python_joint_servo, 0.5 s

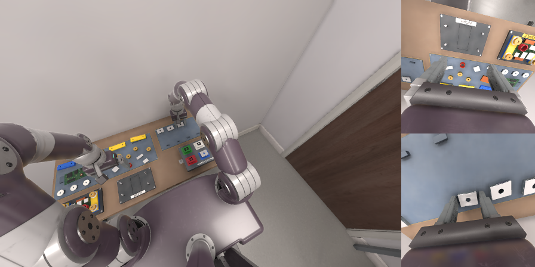R joints -5 54 15 68 0 42 11, 559 -147 19, 0 0 -100, 12 99 0, 50. L joints 6 6 13 129 0 31 -6, 332 219 164, 0 0 -100, 0 100 0, 94. Torso joints 701. Base. Camera 6 -30 744, 49 -24 -84, -43 -90 0
right.servo_j([-0.081, 0.949, 0.264, 1.188, 0.006, 0.736, 0.199])
right.gripper.move(0.050)
left.servo_j([0.108, 0.100, 0.233, 2.259, -0.006, 0.546, -0.103])
left.gripper.move(0.094)
torso.move(0.701)
base.move(0.000, 0.000, 0.000)

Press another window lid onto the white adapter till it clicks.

right.servo_j([-0.082, 0.952, 0.263, 1.185, 0.005, 0.736, 0.200])
right.gripper.move(0.028)
